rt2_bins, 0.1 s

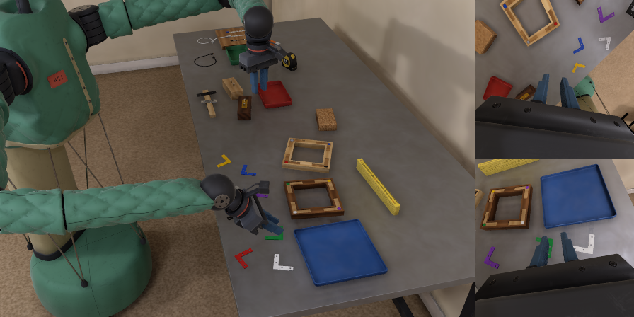R 977 -263 71, 57 40 -71, 59 -81 2, 25. L 796 116 248, 0 0 -100, -55 -83 0, 23. Camera 1248 -1109 953, -32 73 -60, 93 37 -4

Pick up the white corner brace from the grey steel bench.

0 129 117 128 131 125 110 169 128 128 128 128 128 128 201
